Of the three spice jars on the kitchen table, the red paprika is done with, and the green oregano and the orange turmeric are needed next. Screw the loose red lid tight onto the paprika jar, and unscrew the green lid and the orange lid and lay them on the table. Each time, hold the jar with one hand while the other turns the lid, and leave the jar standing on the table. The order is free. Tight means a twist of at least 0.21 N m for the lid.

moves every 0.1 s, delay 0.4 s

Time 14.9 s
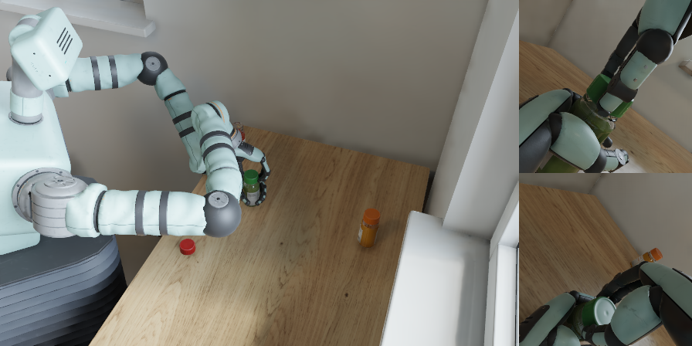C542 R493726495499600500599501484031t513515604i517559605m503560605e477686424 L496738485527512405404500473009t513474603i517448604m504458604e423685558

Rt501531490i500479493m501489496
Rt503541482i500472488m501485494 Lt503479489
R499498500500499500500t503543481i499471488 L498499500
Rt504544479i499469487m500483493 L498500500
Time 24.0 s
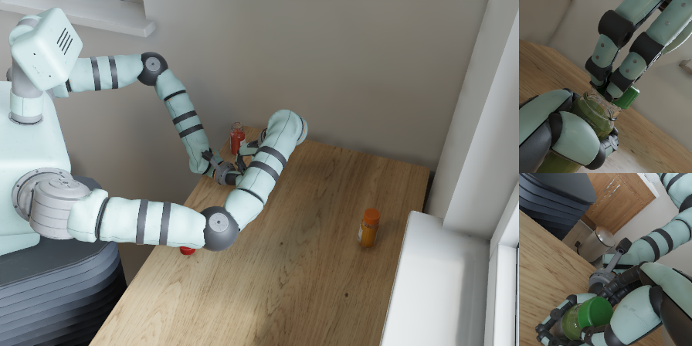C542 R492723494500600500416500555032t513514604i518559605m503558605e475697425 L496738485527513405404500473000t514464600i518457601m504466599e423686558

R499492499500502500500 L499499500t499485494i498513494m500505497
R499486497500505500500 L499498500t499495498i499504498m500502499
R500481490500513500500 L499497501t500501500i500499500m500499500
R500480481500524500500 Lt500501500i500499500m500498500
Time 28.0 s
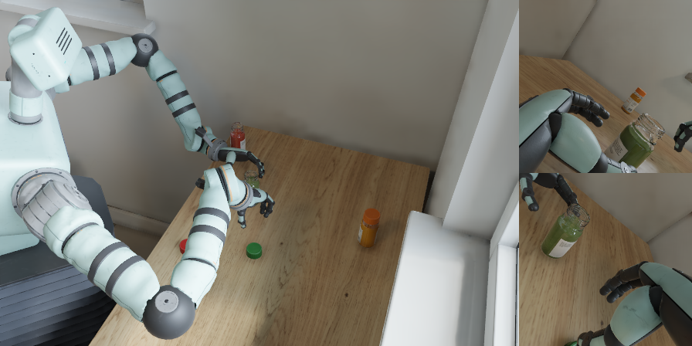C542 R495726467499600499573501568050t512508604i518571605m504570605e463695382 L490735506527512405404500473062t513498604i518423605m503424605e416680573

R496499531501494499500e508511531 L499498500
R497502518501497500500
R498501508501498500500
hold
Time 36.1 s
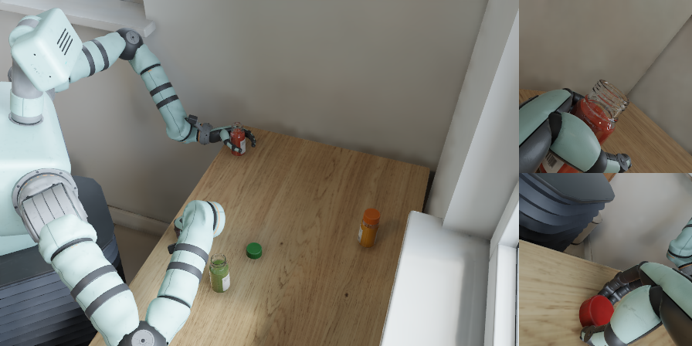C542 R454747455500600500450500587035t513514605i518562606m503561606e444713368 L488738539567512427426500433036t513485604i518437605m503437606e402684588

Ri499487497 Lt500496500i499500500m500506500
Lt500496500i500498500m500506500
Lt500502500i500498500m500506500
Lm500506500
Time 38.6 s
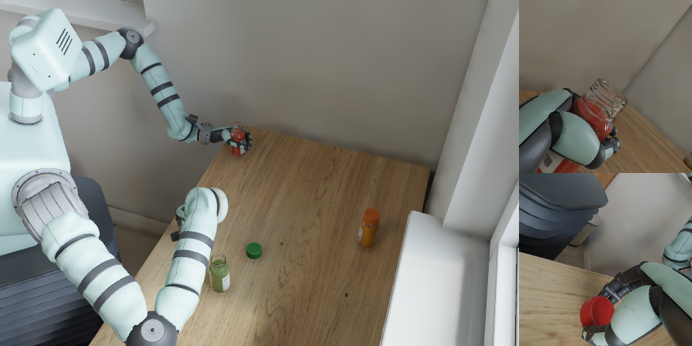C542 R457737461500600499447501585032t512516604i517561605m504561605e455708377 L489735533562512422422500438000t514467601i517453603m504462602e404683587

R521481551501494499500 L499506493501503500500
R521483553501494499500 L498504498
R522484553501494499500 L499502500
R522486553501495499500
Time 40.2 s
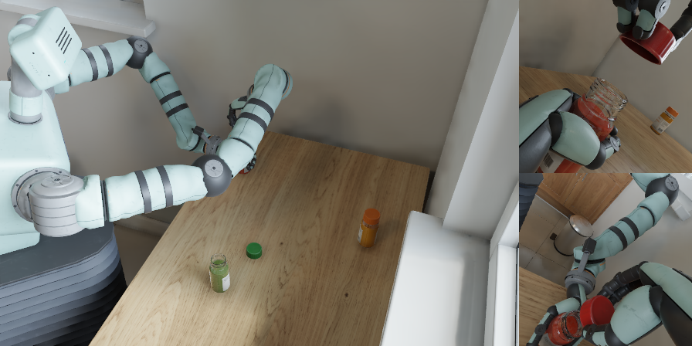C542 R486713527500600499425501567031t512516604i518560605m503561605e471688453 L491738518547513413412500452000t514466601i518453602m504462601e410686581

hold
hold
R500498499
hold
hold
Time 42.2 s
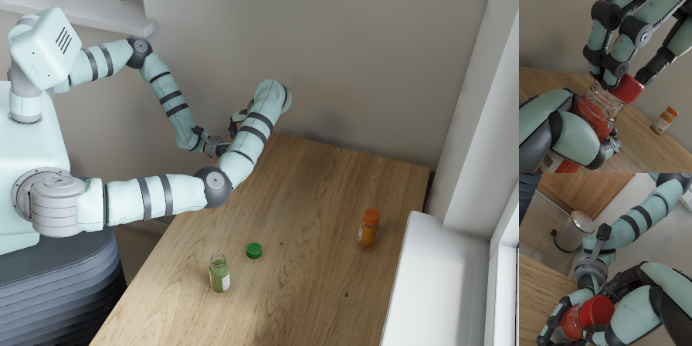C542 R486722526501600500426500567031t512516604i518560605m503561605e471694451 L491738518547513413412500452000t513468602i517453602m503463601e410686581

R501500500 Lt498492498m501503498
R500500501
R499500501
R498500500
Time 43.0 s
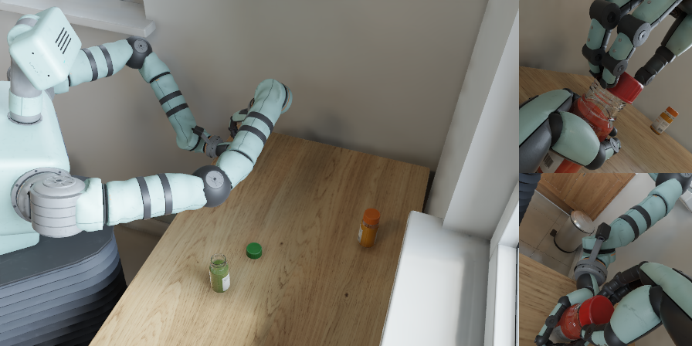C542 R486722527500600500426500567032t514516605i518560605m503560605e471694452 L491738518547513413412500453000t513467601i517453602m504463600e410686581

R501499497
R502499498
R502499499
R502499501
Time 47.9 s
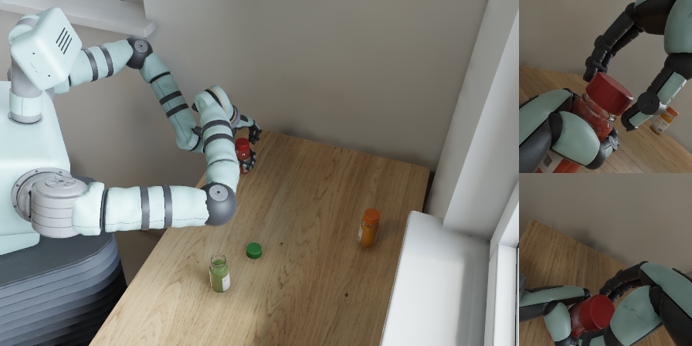C542 R487726527500600499565501576049t512508604i518569605m504570605e474697436 L491738518547513413412500452000t514464600i517456601m504465599e410686581

R499499500501448501500
R499499500501451501500
R499498499500462500500
R498498499500475499500
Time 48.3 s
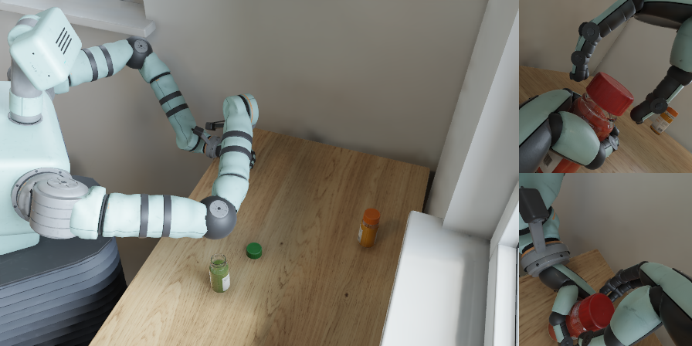C542 R486726527501600498491502600049t512508604i518570605m504570606e473700438 L491738518547513413412500452000t514464600i520457601m504465599e410686581

R498498500500488499500
R499499499500496500500
R500499499
hold
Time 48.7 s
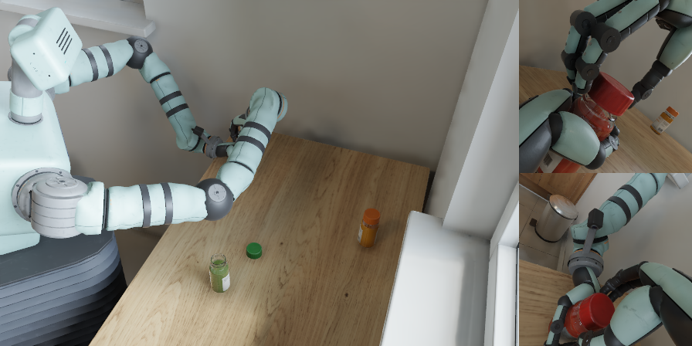C542 R486726527500600500433500574049t512508604i518570605m504570606e471697449 L491738518547513413412500452000t514464600i520457601m504466599e410686581

L499500500
Rt500503500i500497500m500497500
Rt500505500i500495500m500495500
Rt500505500m500495500
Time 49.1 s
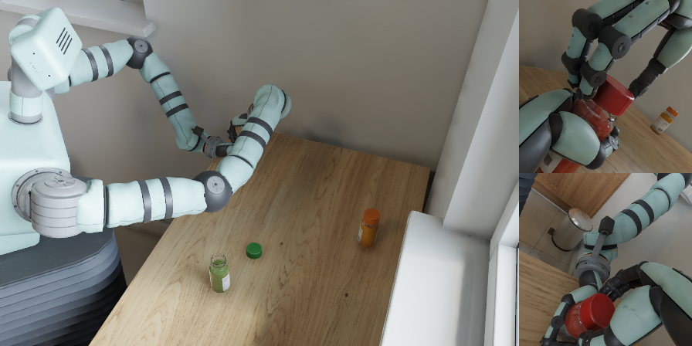C542 R486726527500600500428500569049t512508604i518570605m504570606e471697451 L491738518547513413412500452000t514464600i520457601m504466599e410686581

Rt500505500i500495500m500494500
Rt500504500i500495500m500494500
Rt500504500i500495500m500494500
R499498499500499500500t500504500i499500500m500494500
Rt500505499i499497499m500498499
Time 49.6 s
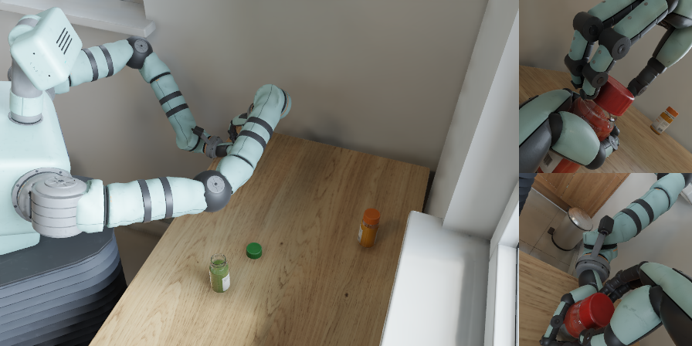C542 R486726527500600500428500569041t513512604i518566605m504566606e471697451 L491738518547513413412500452000t514464600i520457601m504466599e410686581

R499499499500501500500t501516497i499490498m500495498
R499499499500509500500t502520495i500486497m500494497
R499498500500519500500
R500498500500533500500t502520495i500486497m500492497
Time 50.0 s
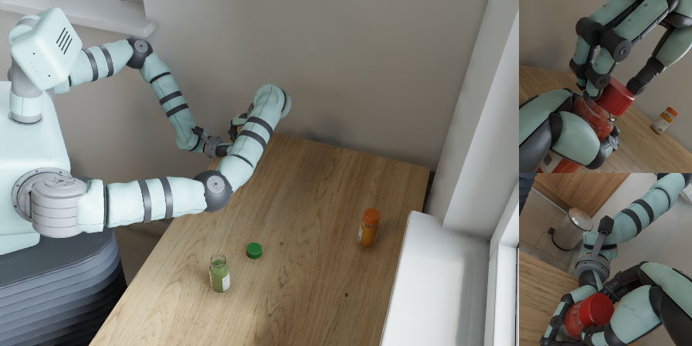C542 R486725527500600500427500569035t513515605i518563605m504561606e471696451 L491738518547513413412500452000t514464600i520457601m504466599e410686581

R500498500500544500500m500492498
R500499499500550500500t502521495i499486497
R500499499500552500500t503524493i498484496m500492498
R500499500500553500500t503527491i498483495m501491497e503496489
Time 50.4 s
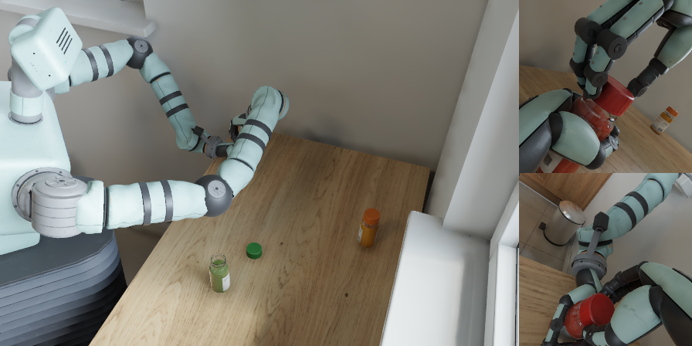C542 R486726527500600499443501582032t512516604i518562605m503561605e472699443 L491738518547513413412500452000t514464600i520457601m504466599e410686581

R500499501500553500500t503529491i498482495
R500499500501553500500i499482495
R500499500501552500500m500491497
R500499500500548500500 Lt502477488m500507495
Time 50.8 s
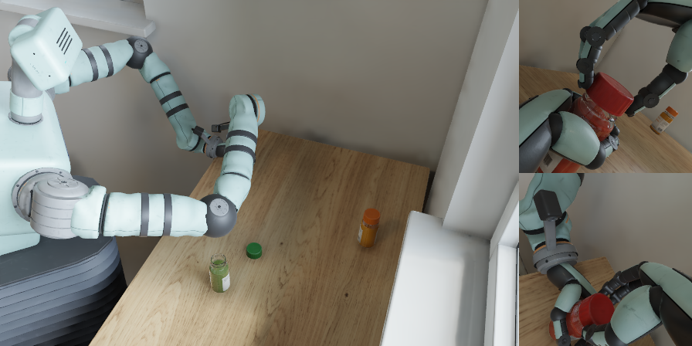C542 R487726527500600498516502599031t512516604i518561605m503560605e475698434 L491738518547513413412500453000t514464600i520456601m504466599e410686581

R501498500499543499500
R501498500499536499500
R501498499499530500500t509529491
R501498499499527500500
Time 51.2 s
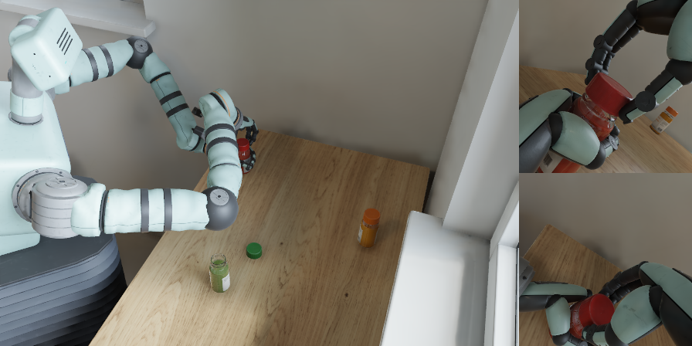C542 R487726527499600500581501559031t511516604i518560605m503559605e475692440 L491738518547512413412500453000t514464600i520456601m504466599e410686581

R500498499499525500500t513529491i498485496
R500498499499519500500
R500498499499513500500t516529491 Li497512494m500506496
hold
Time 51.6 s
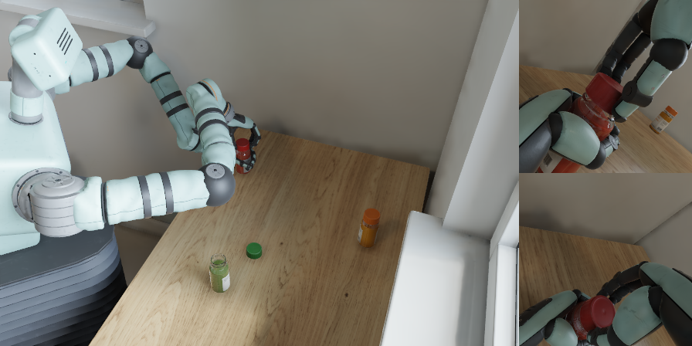C542 R487726527499600501599501512030t505516604i519559605m504559605e472687450 L491738518546513412412500453000t514464600i520456601m504466598e410686581

R500498498t518530490
R500498498500502500500 Li501514493m500505497
hold
Rt518530490i498484495
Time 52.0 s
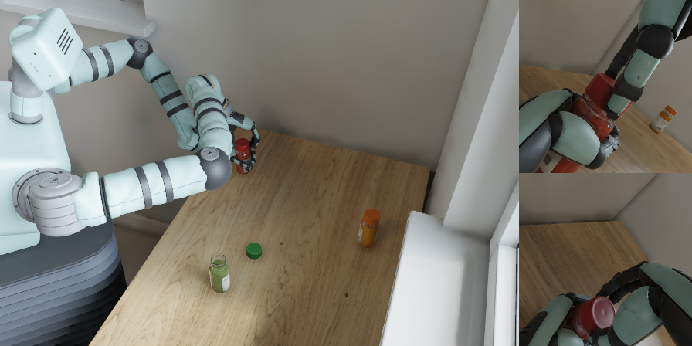C542 R487726527500600500599500488030t504517604i519559605m504560605e471683455 L491738518546513412411500454000t514464600i517456601m504466598e410686581

Rt514523494i498488497m500493498
Rt505508499i499496499m500498499 Li499513494
R500498499500501501500t499500500i500501500m500501500
R500498499500500501500t500499500i500502500m500502500
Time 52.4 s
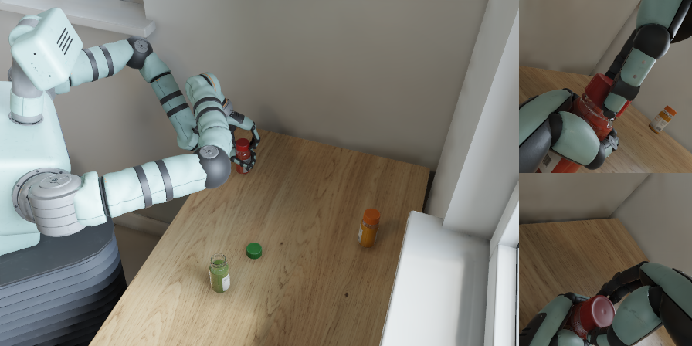C542 R487726527500600500599500487030t506516604i519559605m504560605e471683455 L491738518546513412411500454000t514464600i518456600m504466598e410686581

R500497500t501499500i500502500m500502500
R499492500t501499500i500503500m500503500
R499487499t502495500i500506500m500506500
R502480497t505491500i499511500m500511500
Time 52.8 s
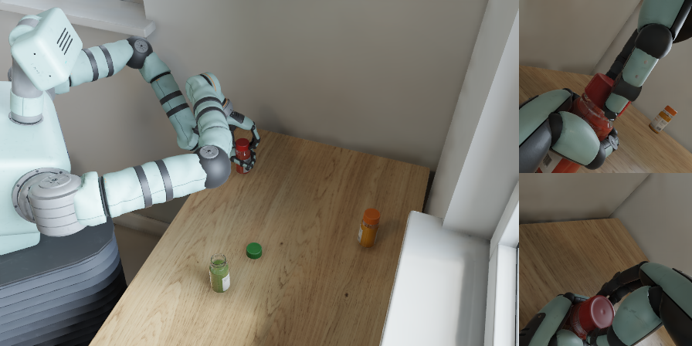C542 R487726527499600500599501487033t505514604i519560605m504560605e471683455 L491738518546513412411500454000t514464600i517456601m504466598e410686581

R506476493t507490500i499510500m500510500
R514477486t506495500e504495489
R523482478500499500500t503499500 L499498500
R533490470500498500500 L499494502499499500500
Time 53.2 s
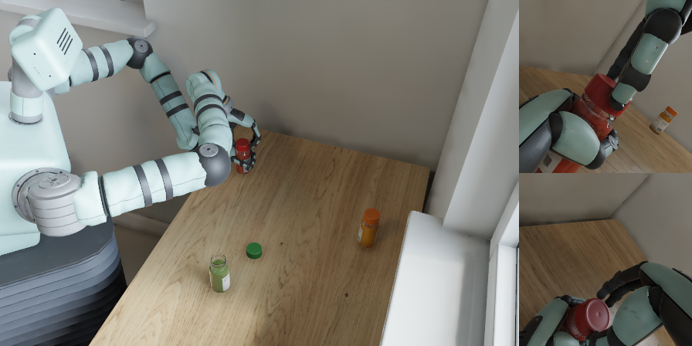C542 R487722527499600500599501487041t506511604i519565605m504565605e471680454 L491738518547512413412500453000t514464600i516456601m504466598e410686581

R540495464500497499500 L498490506499497500500
R543498461500496499500 L498489516500494500500
R543499460500496500500 L497491526500490500500e493492508
R543499460500497500500 L497495535500487500500
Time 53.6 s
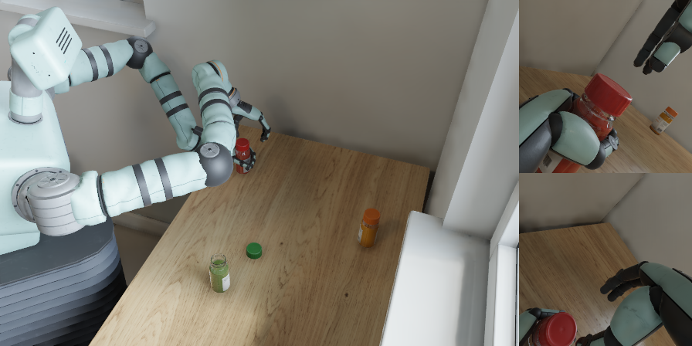C542 R494714521499600500599501488056t512504604i518573605m504573605e473678449 L491738518547512413412500453000t514464600i516456601m504466598e410686581

R543500461499497499500 L497500536500487500500
R543500461500497499500 L498504527500490500500t501477488i500514493
R543500461500496500500 L498506516500494500500
R544499460500496500500 L499505507
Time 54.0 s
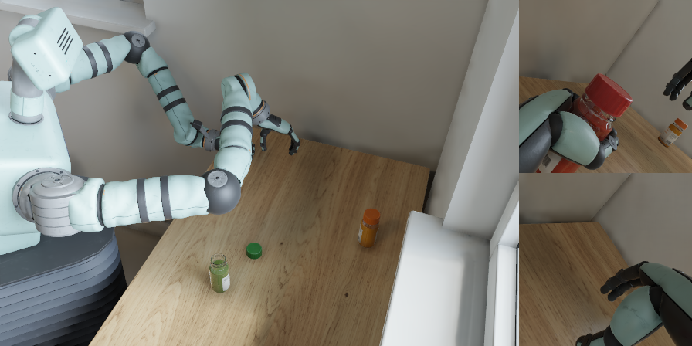C542 R515714503499600500600501494056t512505604i518573605m504573605e477683429 L491735528557512419418500443000t513464600i516456601m504466598e406682585

R543499461500497499500 L499503502i499512495
R543499461500497499500
R542499462500496499500
R538500466500497499500 L499499499i501515492
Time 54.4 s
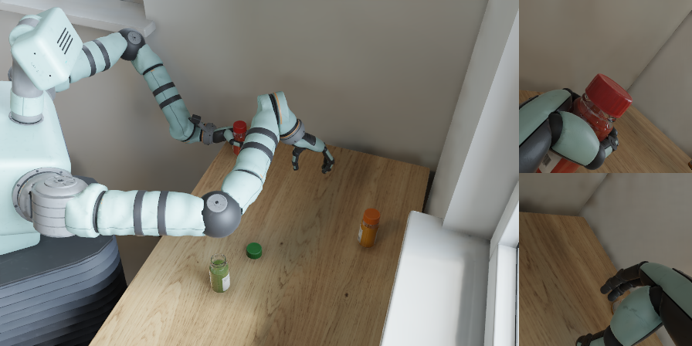C542 R535714486498600500600502499056t512505604i518573605m504573605e477685419 L491737538567512426426499433000t513464600i518457600m504466598e403684587

R533500470500498499500
R523499479500498499500
R514498487 L499499500i500513494
R506498494
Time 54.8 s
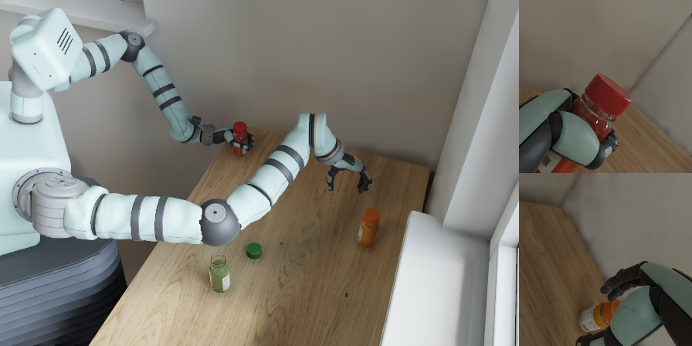C542 R554714468498600500600502505056t512505604i518573605m504573605e477684418 L491738539567512427426500433000t513464600i515456601m504466598e403685587

hold
R497498501500500499500
hold
R498499500
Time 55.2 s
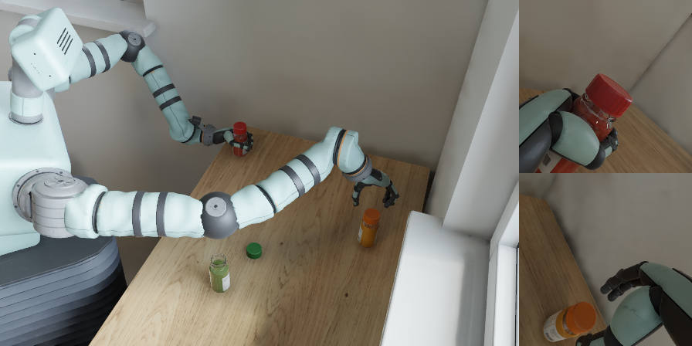C542 R564715460498600500600502507056t512505604i518573605m504573605e477683421 L491738538567512427426499433000t513464600i517457600m504466598e403685587

hold
R498499500t500505500i500497500m500497500 Lt501483492i500510495m500504498
R499504501t500507500i500495500m500495500 Lt500494498i500504499m500501500
R501510502i500495500 Lt500501500i500499500m500499500
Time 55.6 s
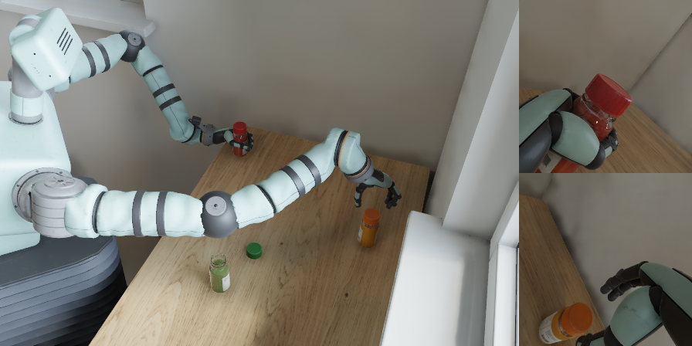C542 R564715460499600500600501507056t512505604i518573605m504573605e477683421 L491738538567512427426499433000t513464600i517456601m504466598e403685587

R501518502t500506500i500495500m500495500 Li500499500m500499500
R500522501i500495500m500495500 Lt499501500i500499500m500498500
R498519500t500504500i500495500m500495500 Lt499501500i500499500m500497500
R498511499t500499500i500495500m500495500 Lt499507502i500492502m500488503
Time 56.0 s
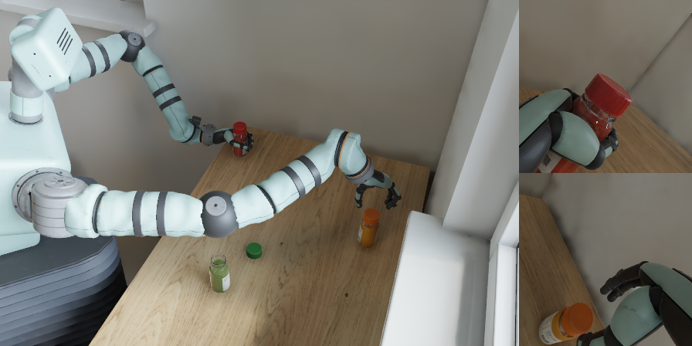C542 R564717460499600500600501507048t512509604i518570605m504570605e477684422 L491738538567512427426499433000t513465600i517456601m504466599e403685587

R498504499i500495500m500495500 Lt498517503i500480503m500476505
Ri500495500m500495500 Lt498527503i501470503m500468505
Ri500495500m500495500 Lt499534501i501466500m500472504
Ri500495500m500495500 Lt500520501i501482500m499480502
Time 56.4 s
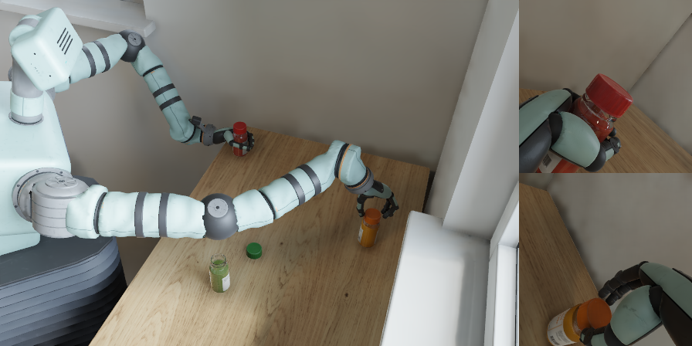C542 R565726461499600500600501507038t512514604i518564605m504564605e477688423 L491738539567512427426499433000t514468600i517453601m504463598e403685587

Ri500501500m500495500 Lt501507500i500496500
Rt501511499i499495499m500498499 Lt501497500i500506501
Rt502522497i499490497m500496498 Li500506501
Rt502525495i499486496m500495497
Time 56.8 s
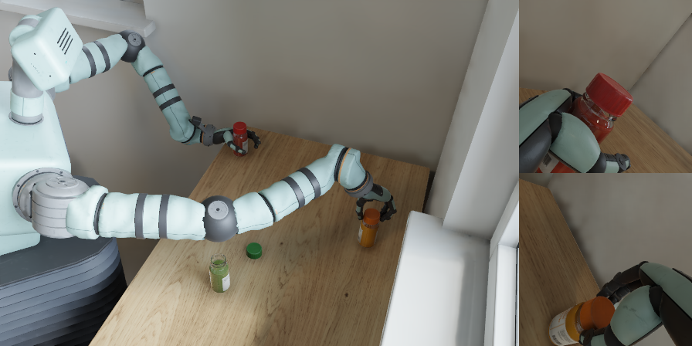C542 R565726461499600500600501507036t512511604i518559605m504559605e477688423 L491738538567512427426499433060t512497604i517419605m504431605e403685587

Rt501518497i500489497
Rt501519497i500487497m500492498
hold
Rt501519496
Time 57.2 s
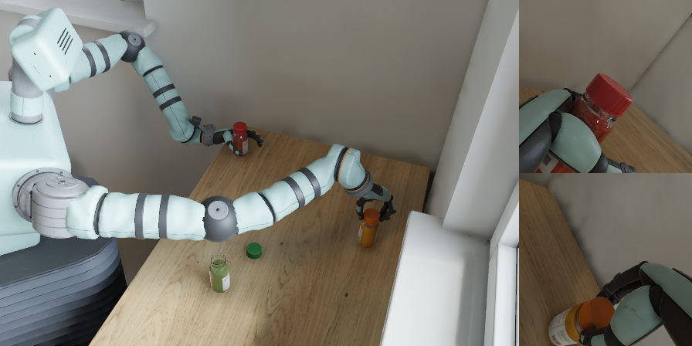C542 R565726461499600500600501507033t513513604i518558605m504558605e477688423 L491738538567512427426499433063t513498604i518422605m503424605e403685587

R496498500
Rt501521495i498487496
hold
R497498500i499486496
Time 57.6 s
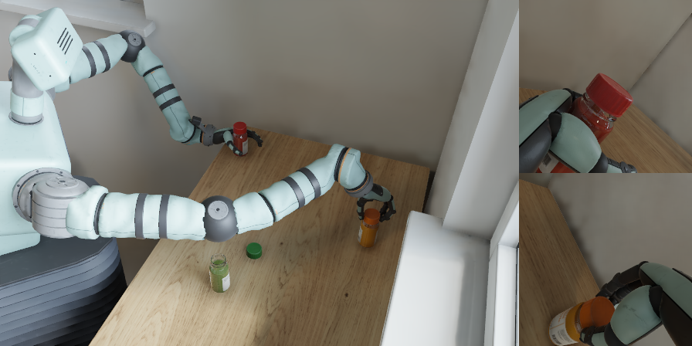C542 R565726461499600500600501507032t512513605i519558605m503558605e477688423 L491738538567512427426499433062t513498604i518423605m503424605e403685587

Rt501522495m501492497
hold
Rt501523495i499485496
Rt502523494i499485495
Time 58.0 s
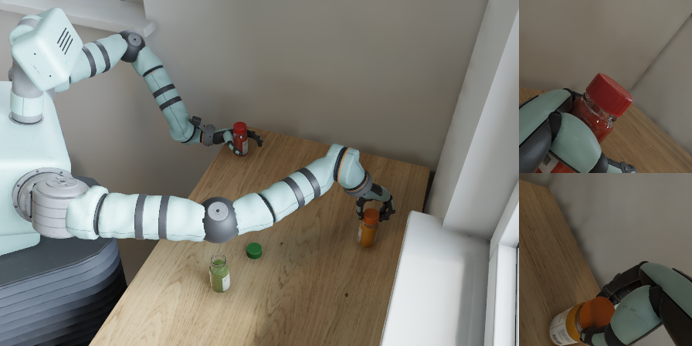C542 R565726461499600500600501507032t512514604i518558605m503558606e477688422 L491738538567512427426499433062t513498604i518423605m503424605e403685587

R496496500t502524494i499484495m500491497 L497498502
R495491501t502525494 L494498505
R488487504500501500500i498484495 L488496512e493496506
R477485510500503500500t502526493 L479494521e484493513
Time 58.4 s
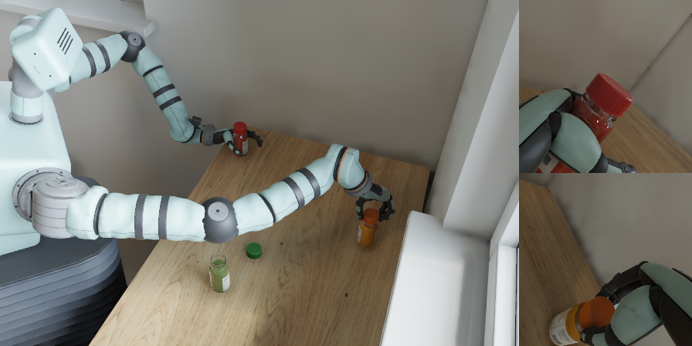C542 R565726461499600500600501507031t512514604i519558606m503558605e477688422 L491738538567512427426499433062t513498604i518423605m503424605e403685587

R464487515500504500500t503527493i498483494m501490496e498500483 L472494526e476493518
R452492521500506500500e498501483 L467494526e472493518
R445495525500507501500e498502489 L463494517500502499500
R443498527500507501500e500502497 L459497503500504499500
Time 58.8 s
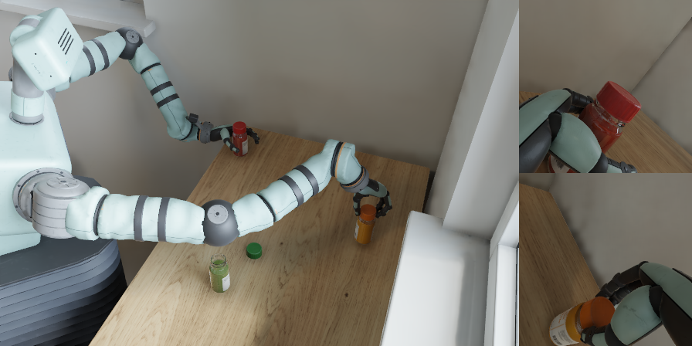C542 R560722463500600500600500505031t512514605i518558605m503558605e476688418 L486737544567512427426499432062t513498604i518423605m503424605e399682591

R442499527500507501500e501500504 L461497486500505500500
R442498527500508501500e502498510 L469496472500506500500
R442498527500508501500e503495516 L480495460500506500500
R442499527500508502500e503492521 L492495452500506499500
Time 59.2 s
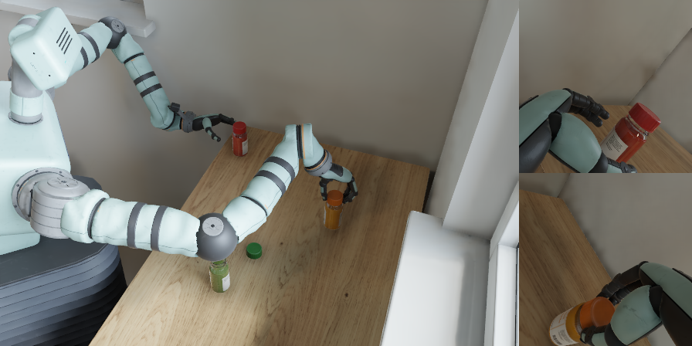C542 R538721474501600500600499495031t512514605i517557605m503558605e475688411 L470736551565512425425500434062t513498604i518423605m503424605e386679599

R445499526500507502500 L502494449500507499500
R448502524499506501500 L508494449500507500500
R457506520499506501500 L518496455500506500500
R469508514500504501500 L531499465500506500500e535503474
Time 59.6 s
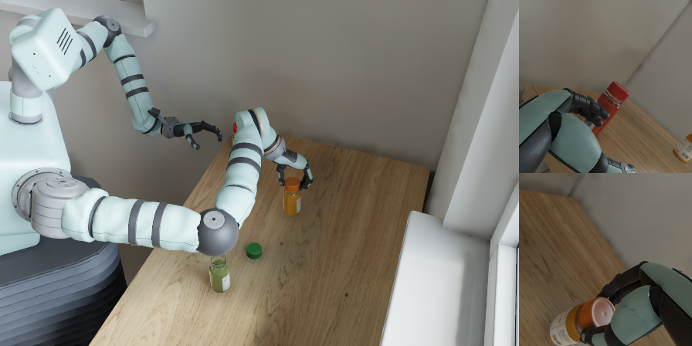C542 R513721485500600501599500483031t512513605i517557605m503558605e476686415 L461734535559512420420500440062t513498604i518423605m503424605e387681598

R481508508500502501500 L540502472500506500500e534501472
R492506503t501527493m501491497 L545503475500506500500
R497503500 L540502480501504500500
L529501487501503501500
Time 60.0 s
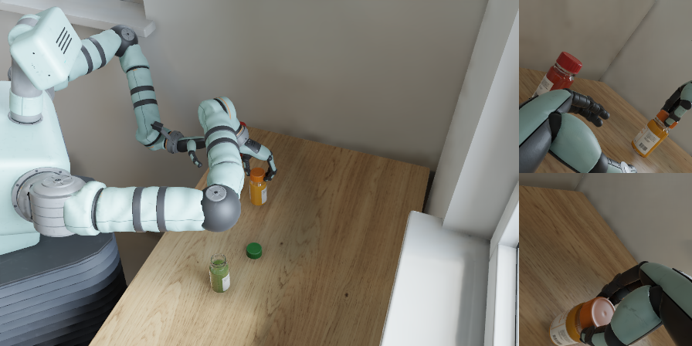C542 R495724494500600500597500476031t512513605i517557605m503558605e477681425 L469733516551512415414500448062t513498604i518423605m503424605e401683589

L517499493
R498499500 L507498498500500500500
hold
hold
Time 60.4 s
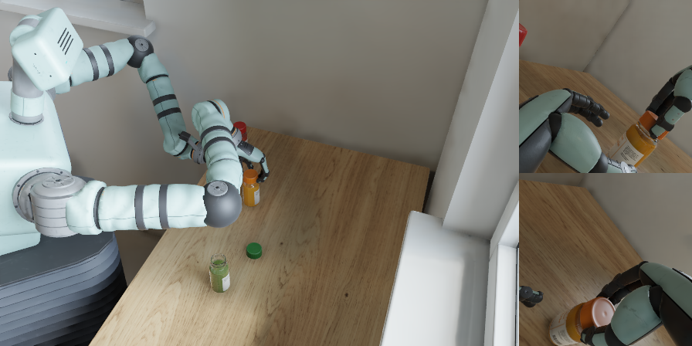C542 R493726495500600500597500475031t511514605i517557605m503558605e477681426 L486735507544512411411500455062t513498604i518423605m503424605e411685579

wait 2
L501500491t500493500i500504500m500505500
L504501482
L510502473i500504500m500505500e515506477
L514503468t500495500i500504500m500505500e518507471
